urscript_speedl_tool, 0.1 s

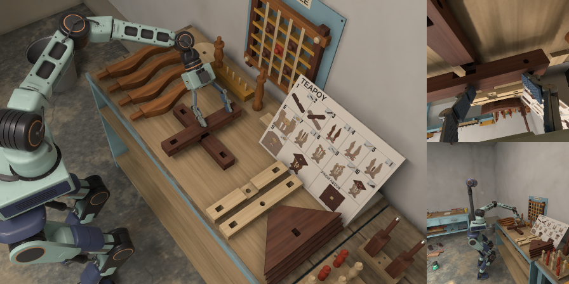R 23 1150 956, 41 73 -55, 80 2 61, 100. Base. Camera 1247, 1 81 59, 100 -1 0

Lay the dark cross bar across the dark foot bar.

speedl(in_tool([0.019, -0.003, 0.012, 0.00, 0.00, 0.00]), a=5)
rq_move(87)
set_base([0.000, 0.000, 0.00])
